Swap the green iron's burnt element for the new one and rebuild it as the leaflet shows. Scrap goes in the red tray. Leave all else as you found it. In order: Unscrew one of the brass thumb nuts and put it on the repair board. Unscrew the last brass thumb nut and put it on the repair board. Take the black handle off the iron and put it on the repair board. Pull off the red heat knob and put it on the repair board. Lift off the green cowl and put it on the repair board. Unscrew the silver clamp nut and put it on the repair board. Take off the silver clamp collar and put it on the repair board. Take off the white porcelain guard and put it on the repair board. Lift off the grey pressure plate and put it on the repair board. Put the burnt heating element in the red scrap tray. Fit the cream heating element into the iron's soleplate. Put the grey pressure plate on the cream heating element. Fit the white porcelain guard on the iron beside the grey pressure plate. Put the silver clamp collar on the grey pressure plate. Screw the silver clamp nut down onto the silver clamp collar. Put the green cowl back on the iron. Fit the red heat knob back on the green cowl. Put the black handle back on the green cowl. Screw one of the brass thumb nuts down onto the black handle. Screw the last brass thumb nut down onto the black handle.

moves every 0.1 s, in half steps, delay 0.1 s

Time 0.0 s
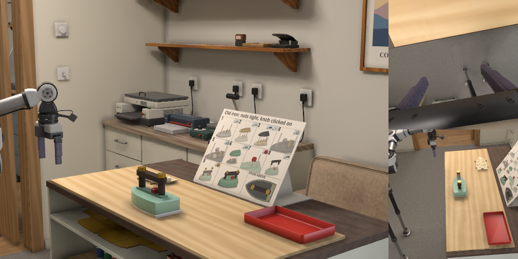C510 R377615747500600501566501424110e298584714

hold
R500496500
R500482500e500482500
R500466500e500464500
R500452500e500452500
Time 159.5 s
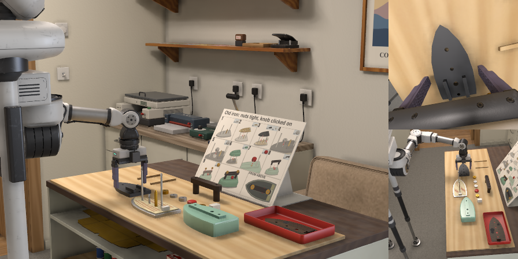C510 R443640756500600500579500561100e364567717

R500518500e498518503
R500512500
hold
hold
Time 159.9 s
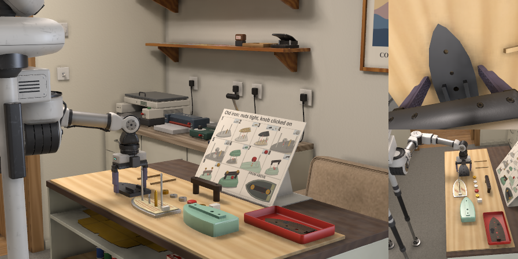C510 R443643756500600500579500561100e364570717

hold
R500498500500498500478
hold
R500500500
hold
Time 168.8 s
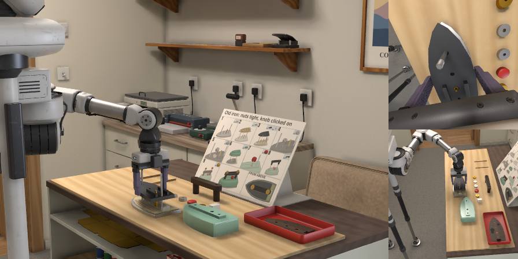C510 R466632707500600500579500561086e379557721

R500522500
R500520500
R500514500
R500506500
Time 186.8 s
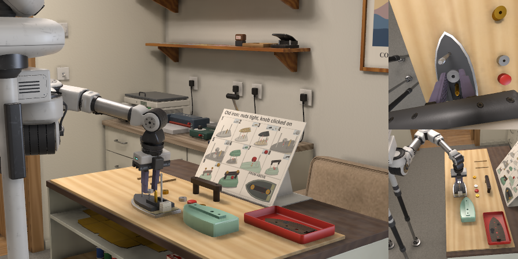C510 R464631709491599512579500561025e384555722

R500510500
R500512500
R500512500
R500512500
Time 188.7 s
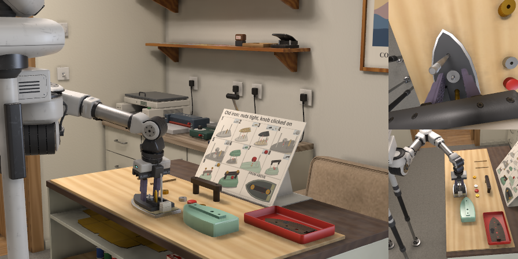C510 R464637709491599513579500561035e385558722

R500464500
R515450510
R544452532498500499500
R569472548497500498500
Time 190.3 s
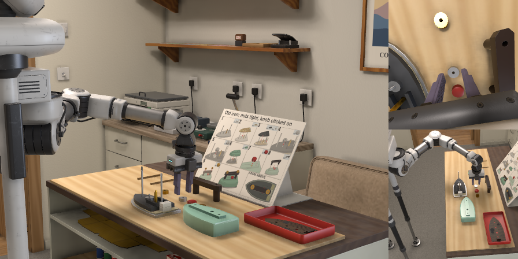C510 R490637728493599509579500561035e406563724

R500530500
R500530500
R500518500
hold
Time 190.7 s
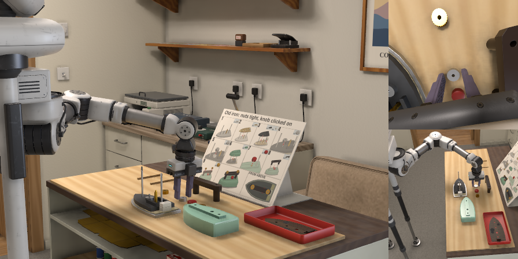C510 R490642728494599509579500561035e406565724

hold
R500500500500500500482
hold
hold
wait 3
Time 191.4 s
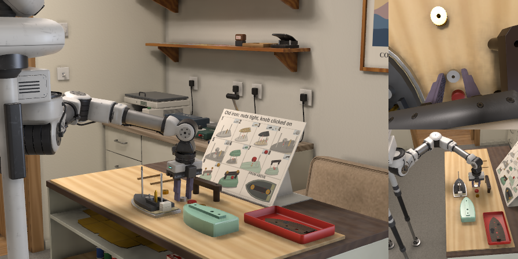C510 R490643728494599509579500561034e406566724

hold
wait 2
R500500500498500499492
hold
R500500500500500500500
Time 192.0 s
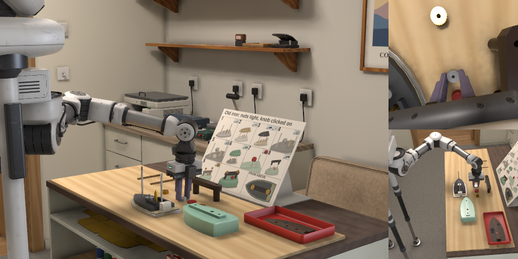C510 R490643728494599508579500561023e406566724

hold
R500498500
R500482500
R498460499500494500500e496486499
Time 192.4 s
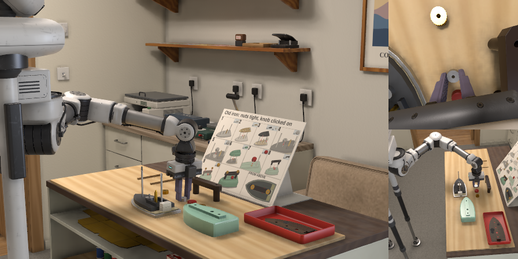C510 R490643728494599508579500561023e406566724

R486436488500466500500
R468422476500434500500
R448422463500414500500
R433436453499410502500
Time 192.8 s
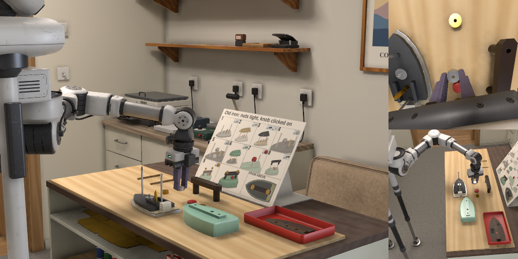C510 R487631725492599507563499578023e403560724

R423456446499410502500
R421476445499412502500
R432504450499422502500
R447528460499434502500
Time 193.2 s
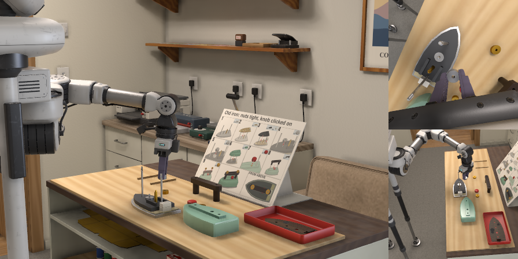C510 R472621715490600501504499600023e389552722

R468540476499448502500
R485538490499462502500
R497528498498478499500
R500518500
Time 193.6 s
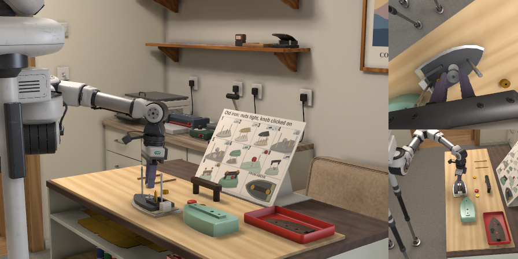C510 R464628709490599497465500594023e383553721

R500508500
hold
hold
R500500500
R498502499
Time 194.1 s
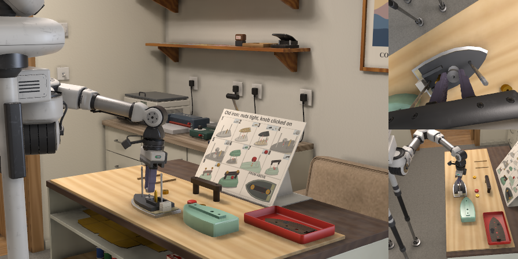C510 R464630709491599496462500592023e383554721

R498504499
R498508499
R500510500
R500512500
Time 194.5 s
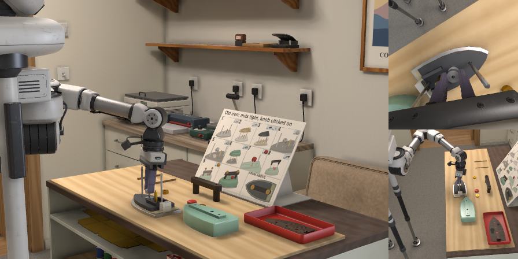C510 R464631709491599496462500592023e383554721

R500512500
R500512500
R500510500
R500506500
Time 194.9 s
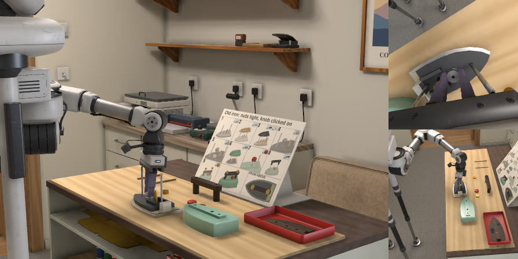C510 R464634709491599496462500592023e383555722

hold
hold
R500504500500544500500
R502502501500588500500
R502502501500608500500
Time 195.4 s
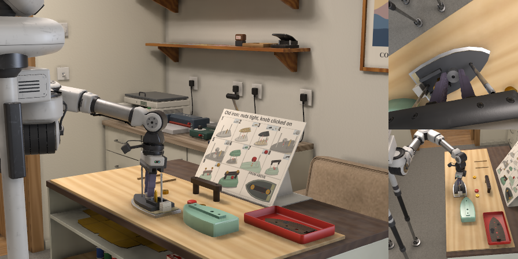C510 R464634709490599497472500596023e383556722

R500502500500610500500
R500502500500610500500
R501502498500610500500e490512501
R501502498498610499500
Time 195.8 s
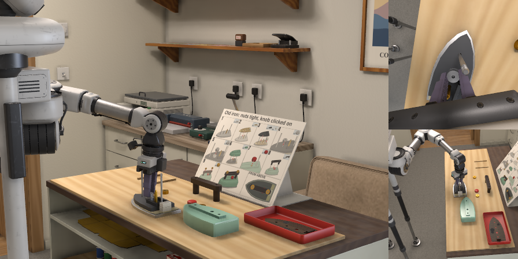C510 R464634709491599505547500588023e384556722

R501502498498610499500
R501502498498610499500
R501502498498610499500
R501502498498610499500
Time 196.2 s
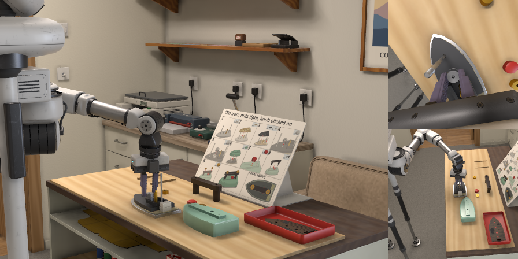C510 R464634709497599510596500530023e381557721

R499502497498604499510
R499502497500568500509
R499500497500520500500
R498500499498458499500
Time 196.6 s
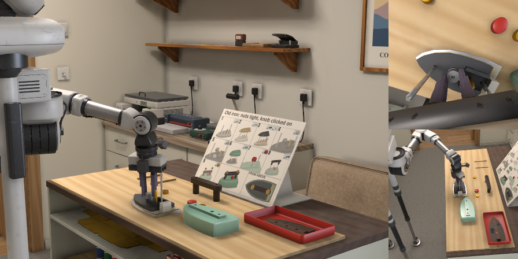C510 R464634709504599510593500464023e376557720

R498500499500410500500
R500500500500388500500
R500500500499384502500
R499500502499382502500
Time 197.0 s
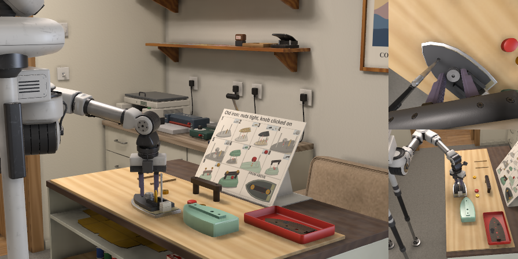C510 R464634709499599510599500513032e379556721

R500500500500382500500e517504504
R500500500502384501500
R500500500500384500500
R500500500500384500500
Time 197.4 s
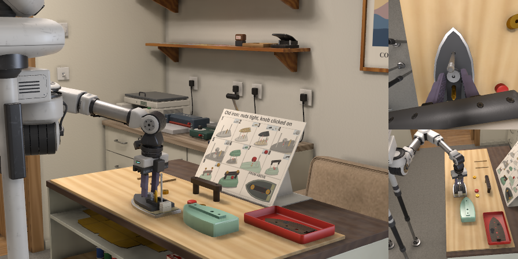C510 R464634709492599506556500583032e383557722

R500500500500392500484
R501500498500430500500
R500500500500472500500
hold
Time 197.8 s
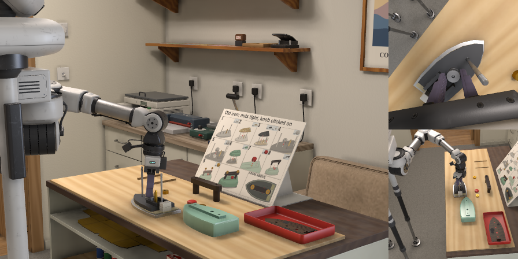C510 R464634709490599499489500599026e384556722

R500500500500508500500
R500500500500548500500
R500500500500590500500
R500500500500612500500
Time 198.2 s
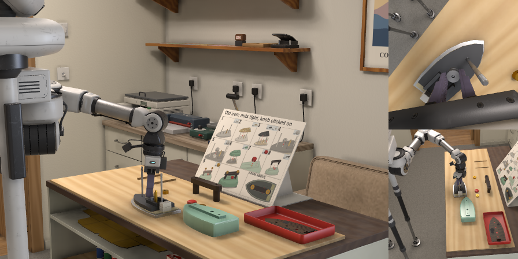C510 R464634709490599500500500600025e384556722

R500500500500616500500
R500500500500616500500
R500500500500616500500
R500500500498616499500
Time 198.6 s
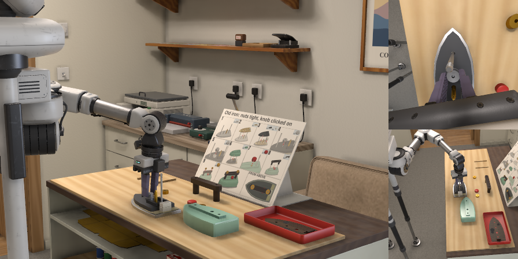C510 R464634709493599508573500569025e383556722

R500500500498616499500
R500500500501616498500
R500500500501608498510e470508495
R500500500500570500507
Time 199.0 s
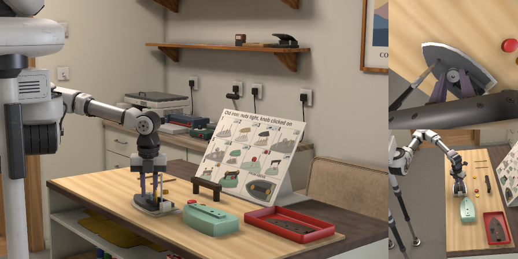C510 R464634709501599510600500492025e378556721

R500500500498528499500
R500500500
R498500499500492500500
R500500500500454500500
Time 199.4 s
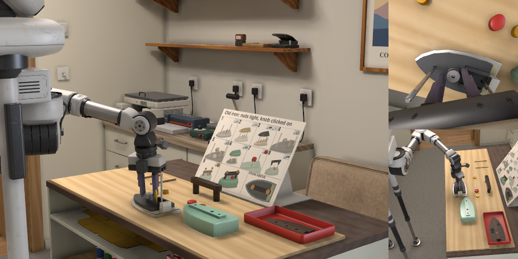C510 R464634709505599509592499462032e376557720

R500500500499410502500
R500500500499388502500
R500500500502384501500e524502507
R500500500502384501500
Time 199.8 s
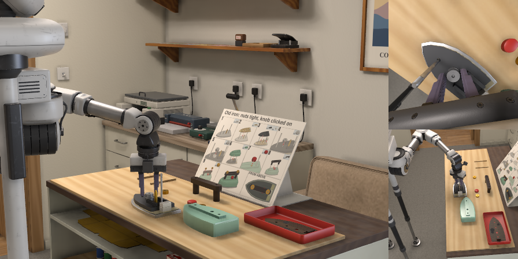C510 R464634709499600510599500513032e379556721

R500500500500384500500
R500500500500384500500
R500500500500382500500
R500500500499384502500
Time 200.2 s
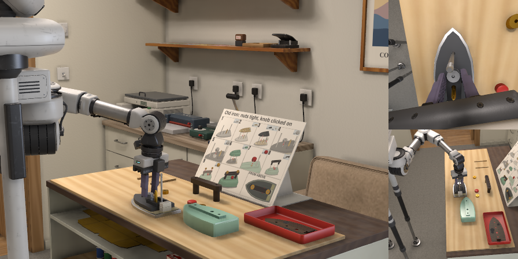C510 R464634709492599506557500582032e383557722

R500500500500392500485
R500500500500430500500
R500500500500472500500
hold
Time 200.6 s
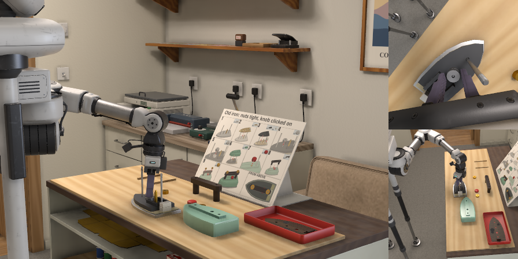C510 R464634709490599499489500599032e384556722

hold
hold
R500500500500508500491
R500500500500546500500
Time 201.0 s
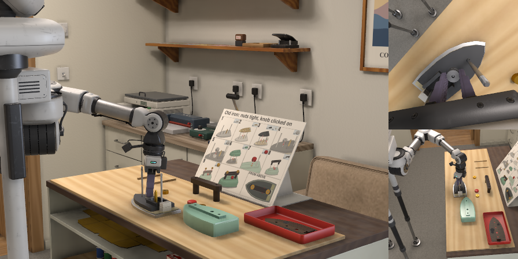C510 R464634709490599499487500599024e384556722

R500500500500588500500
R500500500500612500500
R500500500501616498500
R500500500501616498500
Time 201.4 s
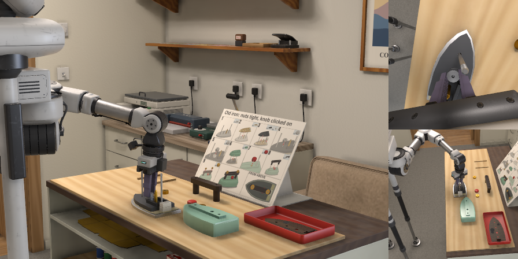C510 R464634709491599505548500588023e384556722

R500500500500616500500e482506498
R500500500500616500500
R500500500500616500500
R500502500500616500500
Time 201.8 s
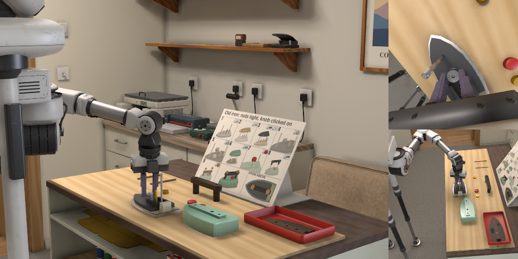C510 R464634709498599510597500523023e381557721

R500502500500610500510
R500500500500570500509
R500500500500528500500
hold
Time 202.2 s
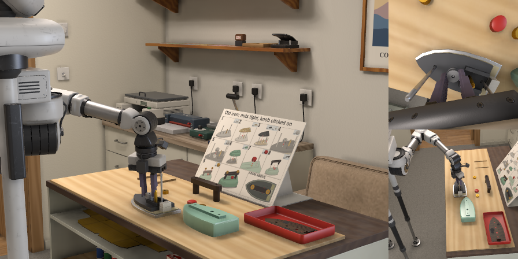C510 R464634709504599510593500462023e376557720

hold
hold
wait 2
R500500500500454500500
R498500499500406500500
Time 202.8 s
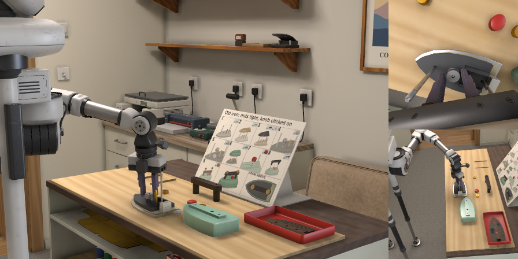C510 R464634709504599510592500462032e376557720

R500502500500384500500e524500507
R500502500499384502500
R500500500499384502500
R500498500500384500500
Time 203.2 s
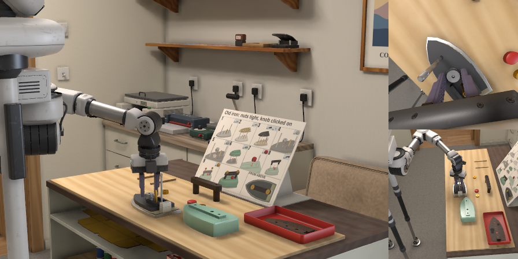C510 R464634709497599510594500534032e381557721

R500500500500384500500e512506503
R500500500500384500500
R501500498500384500500
R500500500502390501484
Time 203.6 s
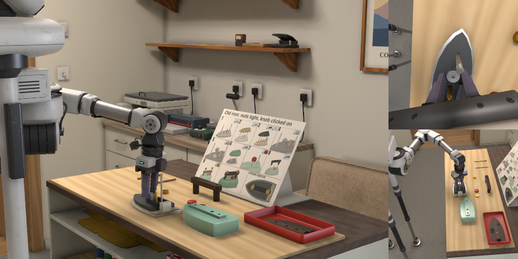C510 R464634709491599504538500592032e384557722

R498500499500430500500
R500500500500472500500
hold
hold
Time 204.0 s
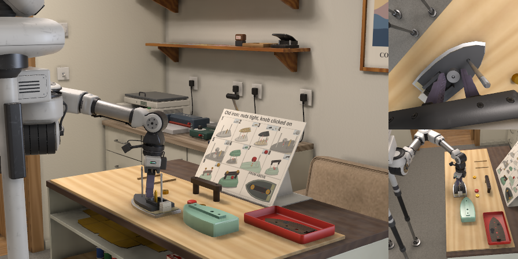C510 R464634709490599499487500599028e383557722

hold
R500500500500510500500
R500500500500548500500
R500500500500590500500
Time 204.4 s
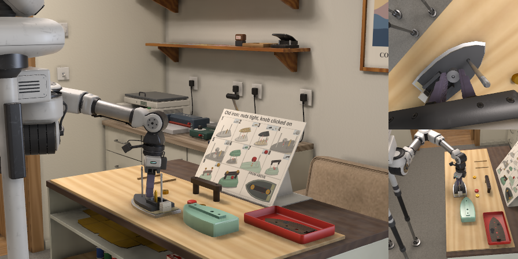C510 R464634709490599499489500599025e384557722

R500500500500612500500
R500500500500616500500
R500500500498616499500
R500500500498616499500
